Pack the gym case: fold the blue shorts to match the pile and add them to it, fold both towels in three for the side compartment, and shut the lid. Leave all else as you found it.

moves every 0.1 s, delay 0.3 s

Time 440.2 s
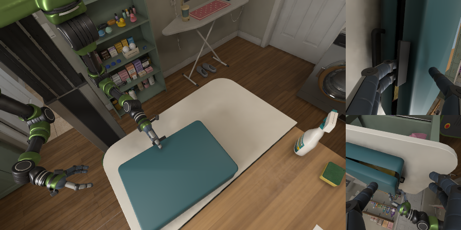C554 R373685301567570526438533571100t500441646i512557647m488558647e292663378 L453695344541576450538436434051t500559646i512490647m488492647e363658445

L499506501
L499506501
L499506501
hold
hold
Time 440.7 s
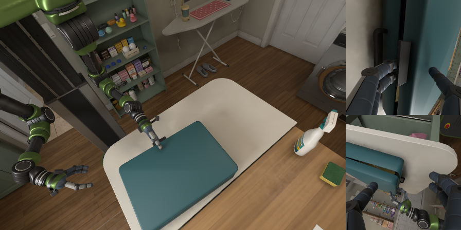C554 R373685301567570526438533571100t500441646i512557647m488558647e292663378 L453697345541576450538436434050t500559646i512491647m488493647e363658445

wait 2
L500501500
L500503500
L500504500
L499504500
L499505500t500498500
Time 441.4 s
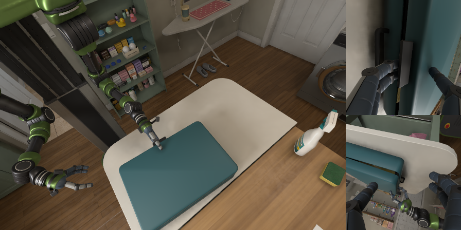C554 R373685301567570526438533571100t500441646i512557647m488558647e292663378 L453698345541576450538436434050t500559646i512491647m488493647e363658445

L500506500
L500506501t500496500
L500506501t500494501
L500507500t500492502
L500508500t500490502
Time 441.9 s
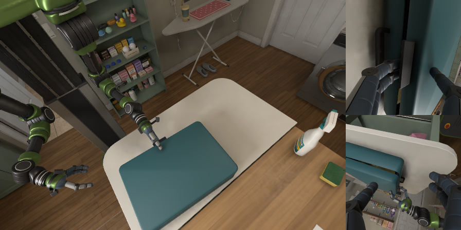C554 R373685301567570526438533571100t500441646i512557647m488558647e292663378 L453700345541576449538435434052t500561645i512491647m488493647e363658445

L500508500t500488503
L500510501t500487503
L500511501
L500500500501500501500t500487502
Lt500486502
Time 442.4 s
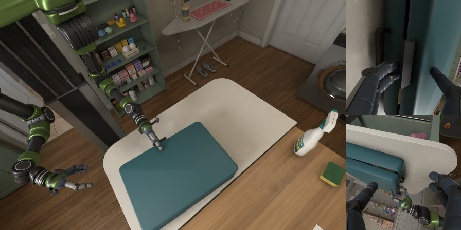C554 R373685301567570526438533571100t500441646i512557647m488558647e292663378 L453700345542575449538434435051t500560645i512491647m488493647e363658445

Lt500486501
Lt500491500
Lt500495499
Lt500499498
L500503502502501501500t500502498
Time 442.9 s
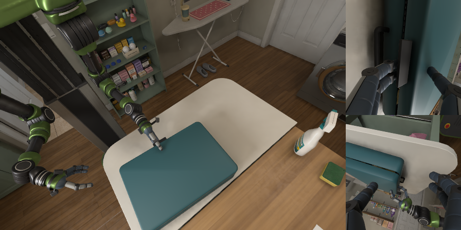C554 R373685301567570526438532571100t500441646i512557647m488558647e292663378 L453700344542575448538434436046t500554646i512491647m488492647e363658446

L500503502t500505499
L500503502t500506500
L500503501t500504502
L500503501t500500503
Lt500496503
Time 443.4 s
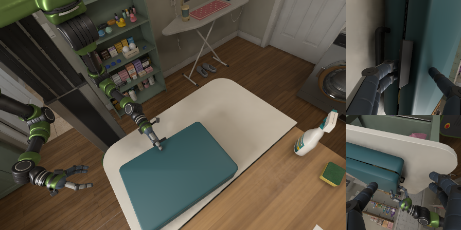C554 R373685301567570526438533571100t500441646i512557647m488558647e292663378 L453700345541576449538435434050t500559644i512491647m488493647e363658445

Lt500491503
Lt500487502
L500500500500500500500t500489501
hold
hold
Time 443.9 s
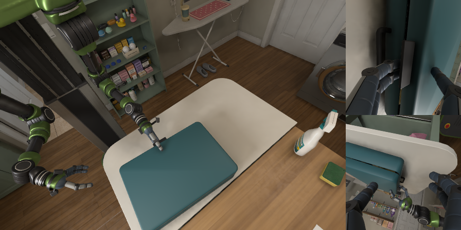C554 R373685301567570526438533571100t500441646i512557647m488558647e292663378 L453701345541575449538435434053t500562647i512491647m488493647e363658445

hold
hold
L499503502
L499504502
L499505502
L499505502
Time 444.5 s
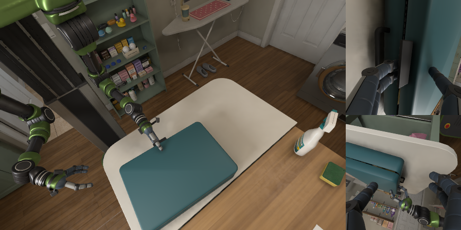C554 R373685301567570526438533571100t500441646i512557647m488558647e292663378 L453700344542575449538434435050t500558646i512491647m488493647e363658445

L499506502
L499506502
L499507502t500492501
L499508502
hold
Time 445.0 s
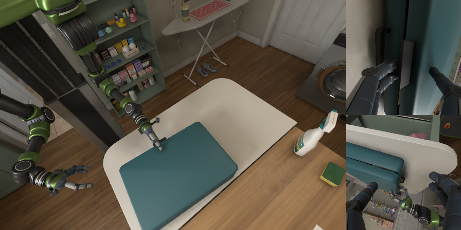C554 R373685301567570526438533571100t500441646i512557647m488558647e292663378 L453701345542575448538434435051t500560646i512491647m488493647e363658445

L499508502
L500509502
L500509502
L500509502
L500509502
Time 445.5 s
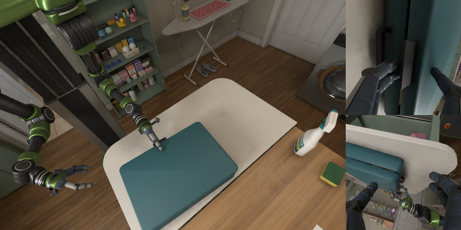C554 R373685301567570526438533571100t500441646i512557647m488558647e292663378 L452702345542574448538433435054t500562645i512491647m488493647e362658445

L500510502
L500510502
hold
L500509502
hold
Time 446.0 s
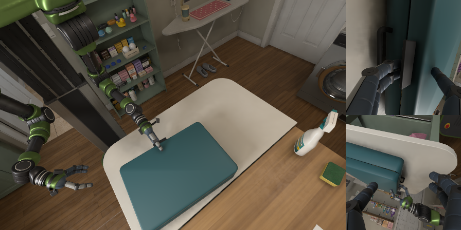C554 R373685301567570526438533571100t500441646i512557647m488558647e292663378 L452703345542574448538433436054t500563645i512491647m488493647e362658445

hold
hold
Lt500496504
hold
L500507501
Lt500495503
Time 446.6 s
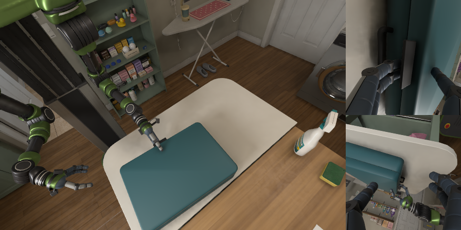C554 R373685301567570526438533571100t500441646i512557647m488558647e292663378 L452703345542574448537433436054t500563645i512491647m488493647e362658445

L501507500t500495503
Lt500496503
Lt500497503
Lt500501501
Lt500506498
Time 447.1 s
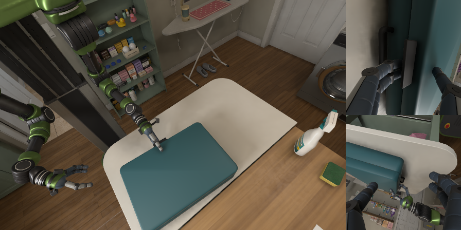C554 R373684301567570526438533571100t500441646i512557647m488558647e292663378 L452703345542574448538433436058t500567648i512491647m488493647e362658446

Lt500512495
Lt500512494
Lt500509495
Lt500501499
Lt500495502
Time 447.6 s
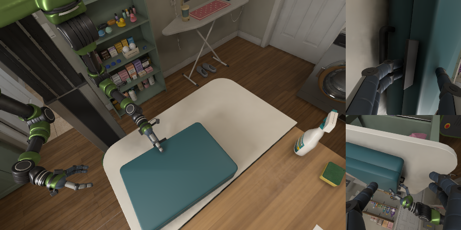C554 R373685301567570526438533571100t500441646i512557647m488558647e292663378 L452705345542575449538434435069t500577645i512491647m488493647e363658445

Lt500493504
Lt500494503
L500500501
Lt500496502
Lt500495502
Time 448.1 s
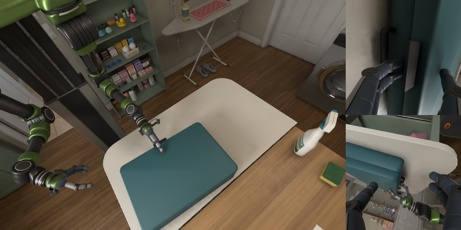C554 R373685301567570526438533571100t500441646i512557647m488558647e292663378 L452705345541575449538435434069t500578644i512491647m488493647e363658445

hold
Lt500497501
hold
L499501500
L497500500500501501500
L495498499
L492497498501502501500
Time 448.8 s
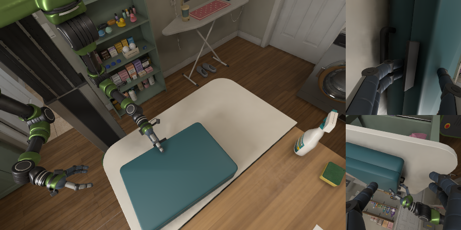C554 R373685301567570526438533571100t500441646i512557647m488558647e292663378 L452705345541575449538435434067t500576645i512491647m488493647e362658445

L490495496501503501500
L489495495501504502500
L488495495500504502500t500498500
L486496494500504502500
L484497494499503501500
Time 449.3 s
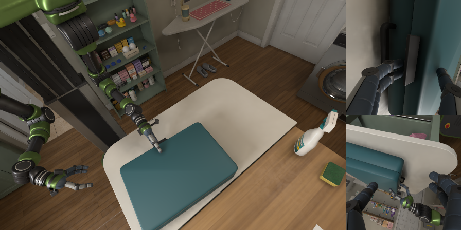C554 R373685301567570526438533571100t500441646i512557647m488558647e292663378 L449704344539576448537436433066t500574646i512491647m488493647e363658447

L484497493499503501500
L485497494499503501500
L486497495499503502500
L489496496500503502500
L492494497502503502500
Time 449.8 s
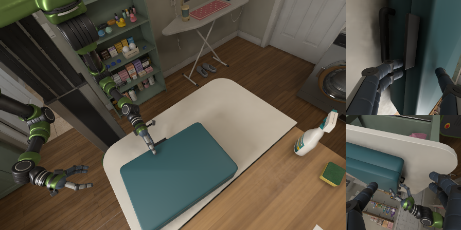C554 R373685301567570526438533571100t500441646i512557647m488558647e292663378 L442702342534577446535436431064t500573646i512491647m488493647e364657451

L495491498504502502500
L496487499506502502500
L497484500506501502500
L498481500506501502500
L499481500505501502500
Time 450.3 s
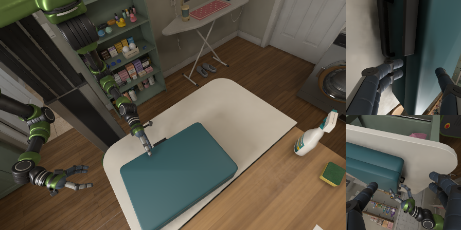C554 R373685301567570526438533571100t500441646i512557647m488558647e292663378 L439699340530580448534440428064t500573646i512491647m488493647e366657452

L499481500505502502500
L499485500505501501500
L500490500
hold
hold
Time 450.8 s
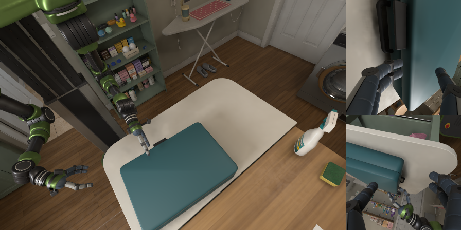C554 R373685301567570526438533571100t500441646i512557647m488558647e292663378 L438692340527584453534446423064t500573646i512491647m488493647e368658450

L499500501
hold
Rt500491500i500510500m500509500 L499497500501501501500t500479500i500460500m500461500
Rt500485500i500517500m500516500 L500492500502502501500t500486500i500457501m500457502
Rt500486500 L501487499504502502500t500497499i500454501m500447499
